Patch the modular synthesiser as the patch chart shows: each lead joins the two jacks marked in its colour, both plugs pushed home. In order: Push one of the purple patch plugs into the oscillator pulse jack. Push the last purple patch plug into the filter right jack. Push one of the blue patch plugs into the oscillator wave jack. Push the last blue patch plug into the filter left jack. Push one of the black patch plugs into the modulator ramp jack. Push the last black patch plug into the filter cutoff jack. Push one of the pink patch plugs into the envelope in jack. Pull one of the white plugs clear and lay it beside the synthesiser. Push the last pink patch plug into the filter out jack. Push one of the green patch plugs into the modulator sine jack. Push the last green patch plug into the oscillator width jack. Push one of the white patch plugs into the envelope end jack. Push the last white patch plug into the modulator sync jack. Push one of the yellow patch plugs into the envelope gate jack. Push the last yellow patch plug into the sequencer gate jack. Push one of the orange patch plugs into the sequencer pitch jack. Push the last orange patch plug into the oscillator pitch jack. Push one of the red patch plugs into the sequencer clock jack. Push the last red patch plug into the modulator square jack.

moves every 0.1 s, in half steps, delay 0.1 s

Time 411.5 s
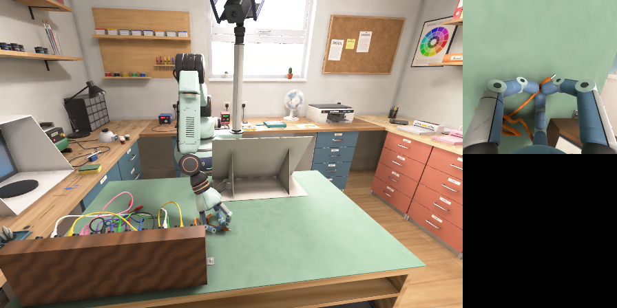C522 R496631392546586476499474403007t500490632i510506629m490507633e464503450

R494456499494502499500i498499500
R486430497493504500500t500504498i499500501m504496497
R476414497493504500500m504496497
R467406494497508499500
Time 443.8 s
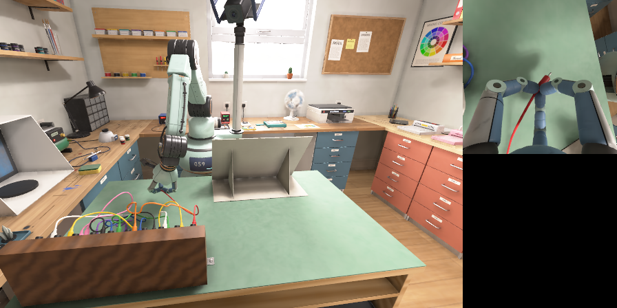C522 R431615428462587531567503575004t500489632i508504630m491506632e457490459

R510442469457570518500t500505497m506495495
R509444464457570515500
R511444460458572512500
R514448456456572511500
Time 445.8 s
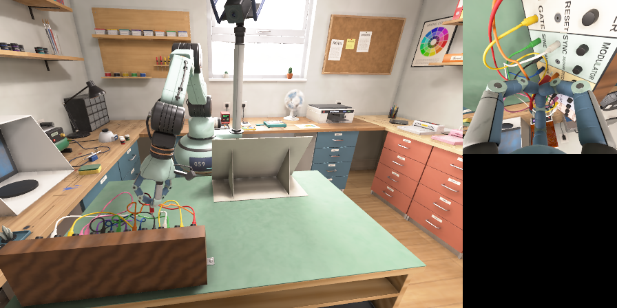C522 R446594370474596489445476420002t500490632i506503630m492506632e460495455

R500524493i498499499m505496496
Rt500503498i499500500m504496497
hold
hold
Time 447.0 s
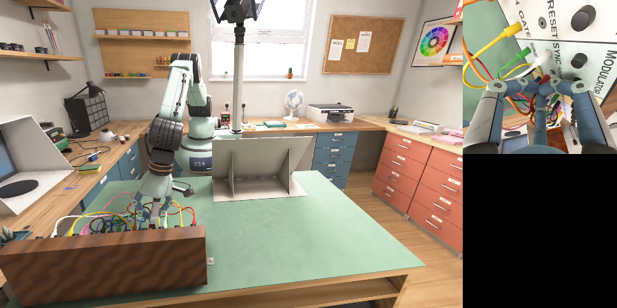C522 R446602366475596490440476423002t500490633i506503630m492506633e460503450

R491506497
R491508497
R493506497
R494504499
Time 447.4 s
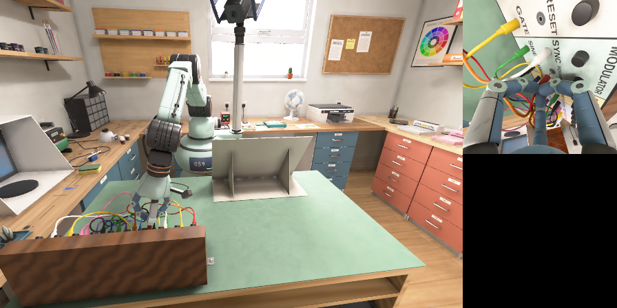C522 R445603366475596490440476423002t500490632i506503630m492506633e459504450

R497504499
R504506495
R510506493i498499499
R509508492t500505497m506495495
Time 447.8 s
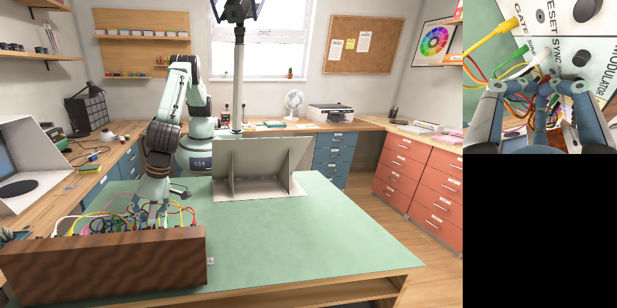C522 R444603366475596490440476423002t500490632i506503630m492506633e459504450

R505508489i497498498m507495494
Rt500506496m508494494
hold
hold
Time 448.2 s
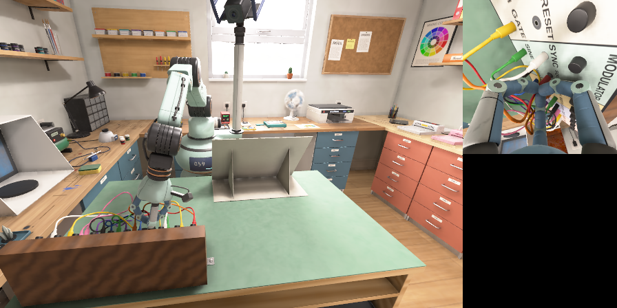C522 R445604365475596490440476423002t500490632i505503630m492506633e460506449

R501506494t500510493i491495493m513491489
R503508493t500516488i484491486m520487481
R502512489t500519485i482490482m523486476
R501514487
R501514487i483490483
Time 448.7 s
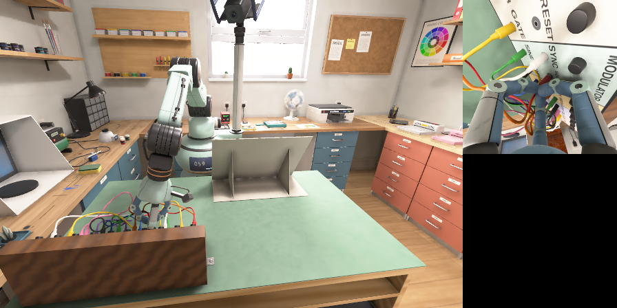C522 R445604364475596490440476423001t500490632i504503629m491506633e460507448

hold
hold
R501504497
R500500500t500513490i488493489m518489483
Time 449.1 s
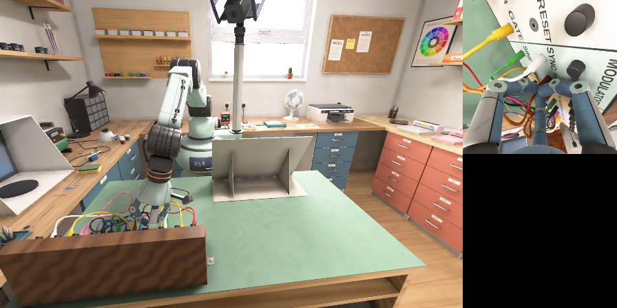C522 R445605364475596490440476423001t500490632i504503629m491506633e460508448

R500500500t500499497i502501499m503497494
Rt500490500i512506503m492503499
R500500500t500489501i514508504m490504500
Rt500489502i511506504m490505502
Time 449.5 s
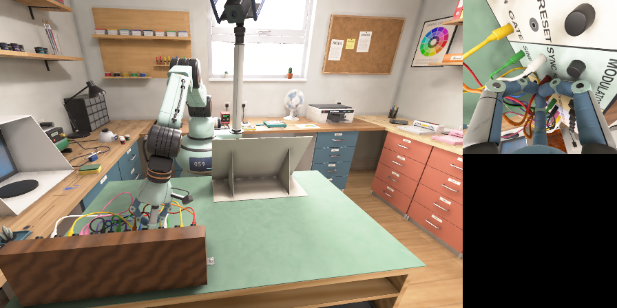C522 R445605364475596490440476423005t500488631i507504629m491506631e460507448

Rt500493501m495502501
Ri505503502m499501500
Ri505503502
hold
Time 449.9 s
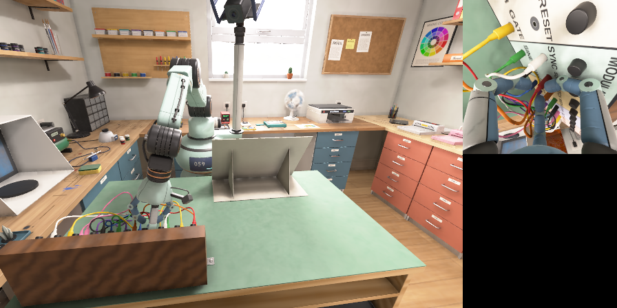C522 R445605364475596490440476424024t500477633i515508631m482510632e460507448

Ri506504502
Rt500501500i506504503
hold
Rt500502500i506504503
R502498499t500494500i513508503m494503500
R507480500500498500500t500491500i515509502
R513456501497498499500t500491500i516509502m494503500
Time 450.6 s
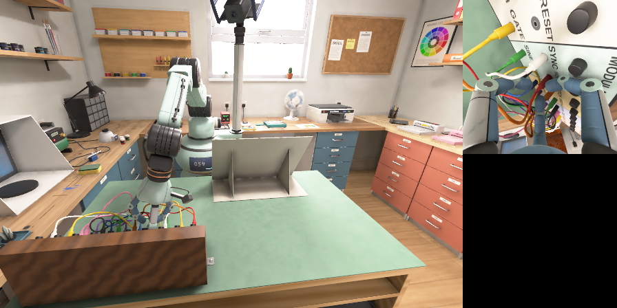C522 R445605364475596489440476423027t500477633i517510632m481511632e460506449

R515430507t500494500i511507501
R511408516503500501500i499500500
R505400525506500501500t500502500i494497499
R502398528t500504500i493496499
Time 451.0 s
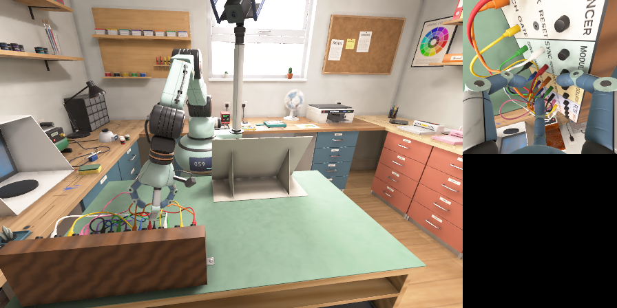C522 R448591366475596488441475423048t500468632i531519634m476514632e461498453

R499402530503502501500i496497499
R498412528504502499500
R496432522502502499500
R496454515498500501500
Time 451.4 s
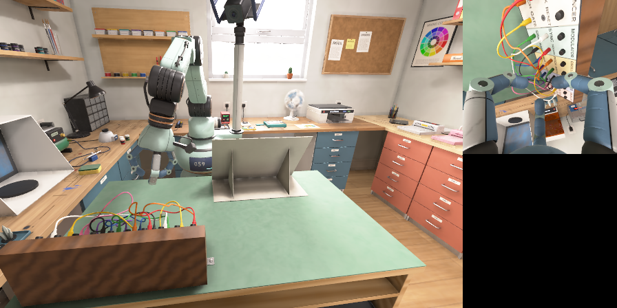C522 R448570372475596490441477423041t500472632i525515633m476514632e461487462

R498476508498500501500
hold
hold
hold
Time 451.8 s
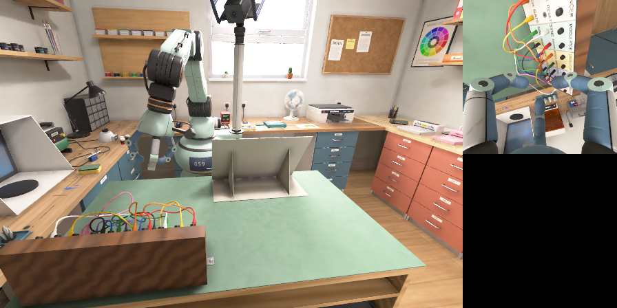C522 R447563374475596489441476423041t500472632i525514633m476514632e461483465

hold
hold
hold
hold
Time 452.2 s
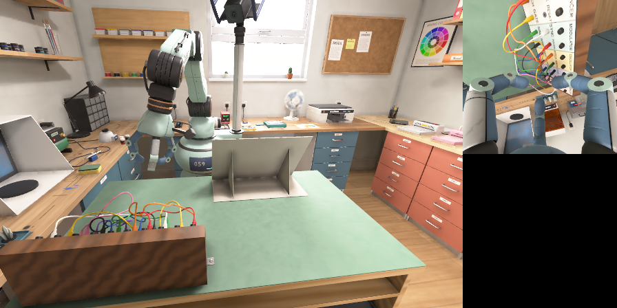C522 R447563374475596490440476423041t500472632i525514633m476514632e461483465

hold
hold
hold
hold
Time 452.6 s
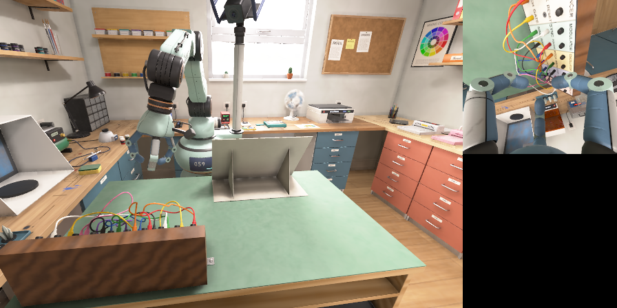C522 R447563374475596490440476423041t500472632i525514633m476514632e461483465

done
